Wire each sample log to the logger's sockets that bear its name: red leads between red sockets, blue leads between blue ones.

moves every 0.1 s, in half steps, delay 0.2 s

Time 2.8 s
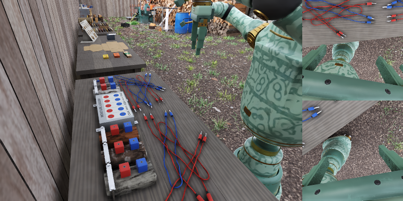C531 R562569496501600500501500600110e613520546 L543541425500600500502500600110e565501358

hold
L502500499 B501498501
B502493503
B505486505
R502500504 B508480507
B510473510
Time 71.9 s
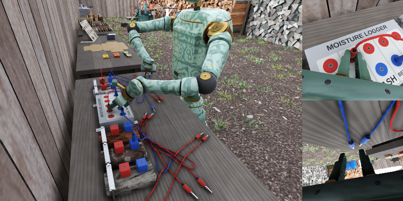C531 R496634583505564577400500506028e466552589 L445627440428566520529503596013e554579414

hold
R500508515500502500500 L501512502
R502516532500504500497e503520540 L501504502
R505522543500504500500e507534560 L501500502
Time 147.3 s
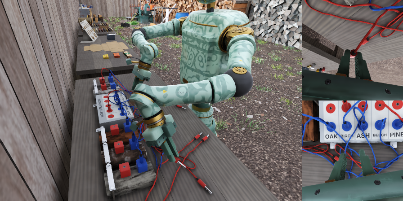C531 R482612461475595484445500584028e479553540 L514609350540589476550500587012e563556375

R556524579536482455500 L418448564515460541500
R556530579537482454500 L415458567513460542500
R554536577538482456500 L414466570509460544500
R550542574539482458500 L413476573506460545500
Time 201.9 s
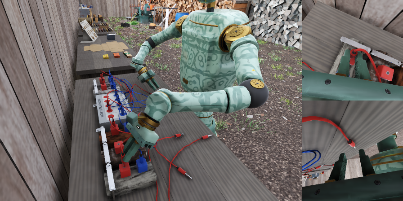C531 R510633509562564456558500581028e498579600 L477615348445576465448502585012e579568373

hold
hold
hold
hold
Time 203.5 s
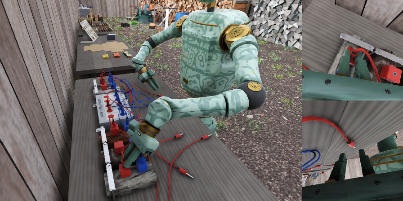C531 R510633509562564455558500581028e498579600 L477621348444574464447501585012e579571374

R533534469502478499500 L501500502
R528534478500482500500
R520532490
R511526495500496500500
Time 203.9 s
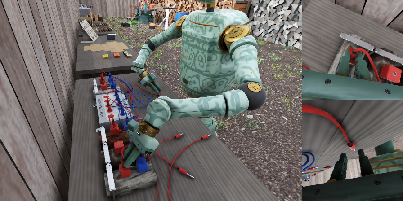C531 R515639504568564464547500588025e496585591 L477621348445575465448501585012e579570374

R504514498
R502506499
hold
R501500502501500502493 L501498502500502500516
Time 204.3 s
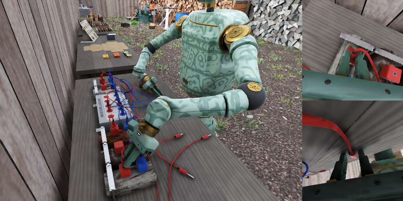C531 R517643503569564466544500590025e497587589 L477621348445575465448501585012e579570374

hold
hold
hold
hold
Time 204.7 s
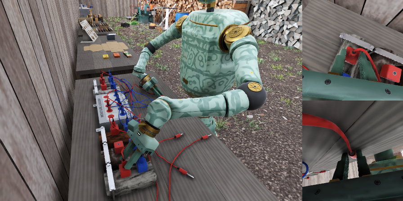C531 R517643503568565466544500590018e497587589 L477621348444575465448501586028e579570374

R502500499500500500482
hold
hold
hold
hold
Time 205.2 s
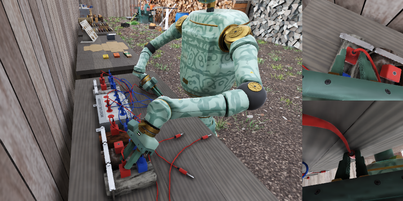C531 R517643503568565466544500590012e497587589 L477621348444575465448501586028e579570374

hold
R500484500 L511486506
R497464499501500502500 L523470514
R489434494503498507500 L538448523
R480412489506496515500 L547436530503498497500
R467404483512492523500 L552438537509498485500
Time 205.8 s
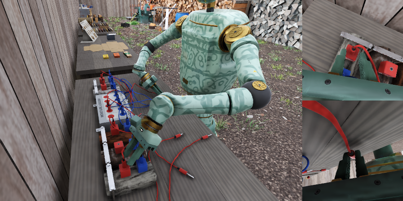C531 R516636502567566467544500590012e494583590 L481615351444575465448501586028e584567372

R456408477515488531500 L552450541515496474500
R445416471515488537500e450436443 L548474547524494464500
R434422467516488539500 L548494554529492455500
R426428461515488541500 L553508565532492452500
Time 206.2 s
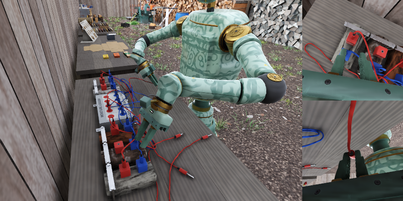C531 R508617498553582479537500593012e484569582 L492605359458586472446501584028e587561370

R417436456515486541500 L558516571532492452500
R412446454513486542500 L562528578535492453500
R406454455512486545500 L566536581535492453500
R400462452510486546500 L564542582535494453500
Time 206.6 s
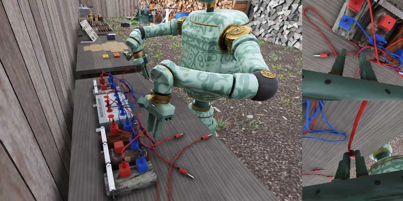C531 R490604489527596492528500596012e477553566 L504608374491599492441501581028e581559370

R398470451510486546500e499468425 L561546581535494453500
R394482448509486548500 L557552576537492454500
R396494448508486551500 L552556567537492454500
R398506451508484555500 L543558556538492456500
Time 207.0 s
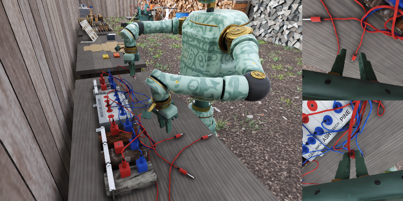C531 R469598479495600501518500598012e476545551 L517618390523596518438501578028e576561372

R401518454507482558500 L534556545535492460500
R411534457505482559500 L524550531528494467500
R425548464503482555500 L514538518519496477500
R441562472502484547500 L508520508510498487500
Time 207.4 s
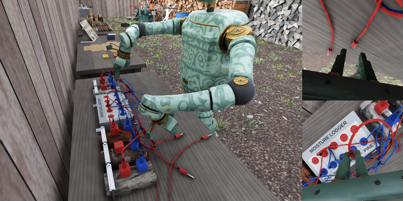C531 R448601468456590503507500600012e479549539 L524630400547578541434500575028e568568376

R457574481500488537500
R476568490500492522500 L501500502500500500500
R490552498
R496528502
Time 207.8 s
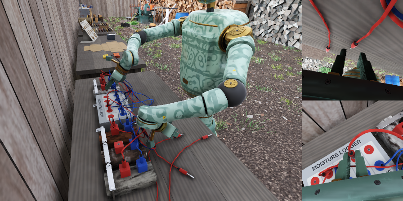C531 R438614463434575499499499600012e481559535 L524633401551573545433501574028e565570378

hold
hold
hold
R501510502
R501518502
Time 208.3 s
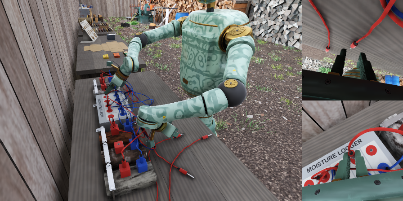C531 R438617464434575499498499600012e482561535 L524633401551573545433500574028e565570378

R500522500
R500520500
R502520499
R501524502
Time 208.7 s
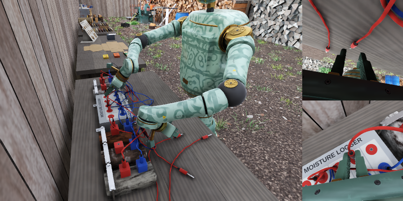C531 R437621464434575499498499600012e483563534 L524633401551573545433501574028e565570378

R498518501
R500504500498500501500
hold
hold
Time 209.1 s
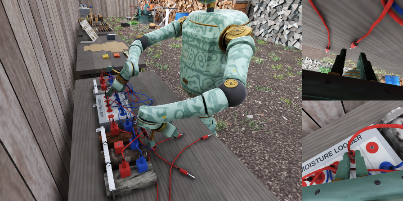C531 R438624464434575499498500600012e483564534 L525633401551573545433501574028e565570378

hold
R500512500
R500522500
R500530500
R500534500
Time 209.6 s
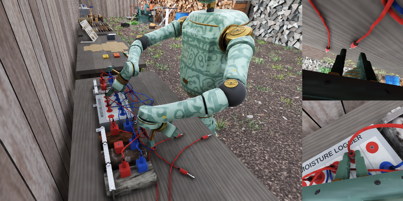C531 R438625464434575499498500600012e484565534 L525633401551573545433500574028e565570378

R498540501
R498536501
hold
R500532500
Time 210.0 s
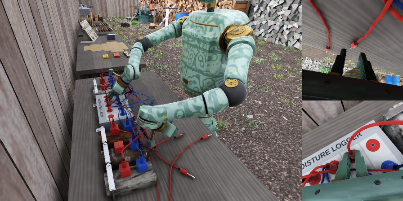C531 R438628464432574499498500600012e485567533 L525633401551574545433500574028e565570378

hold
hold
hold
hold
R500518500 L509516511496508506500
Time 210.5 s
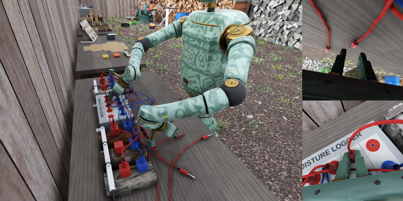C531 R438628464431573499498500600012e485568533 L525633401551574545433500574028e565570378

R500506500 L519530525490516513496
R500502500 L521536530491518515500
L519534525492514512500
L514532514
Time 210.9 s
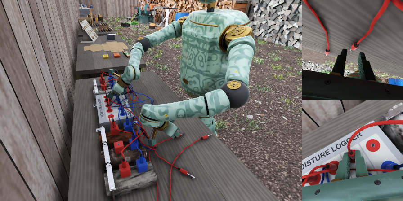C531 R438628464433574499498500600012e484567534 L528637404549578538439500579024e570572377

L507526506
L503514503
hold
L500500500
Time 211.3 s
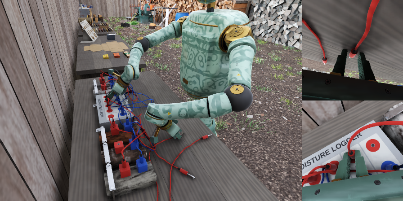C531 R438628464433574499498500600012e484567534 L530643407548581534442500582024e571575378

R500502500501500497516 L500500500500500500494
hold
hold
hold
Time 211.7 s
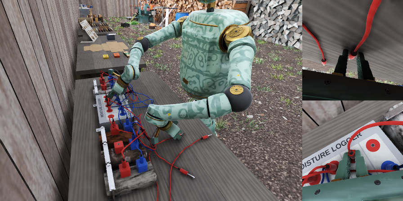C531 R438629464433574499498500600029e484567533 L530643407548581534442500582018e571575378

hold
L500500500500500500482
R500500500
hold
